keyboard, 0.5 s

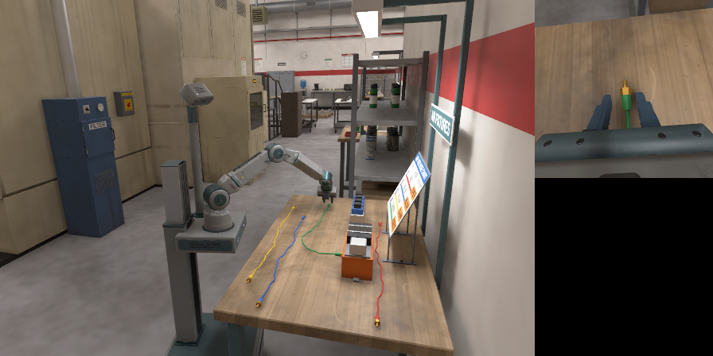R 351 759 2083, 17 80 57, 96 0 -29, 36. Base. Camera 800, -1 28 96, 100 3 0

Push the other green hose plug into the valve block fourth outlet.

> d3 f11 w1
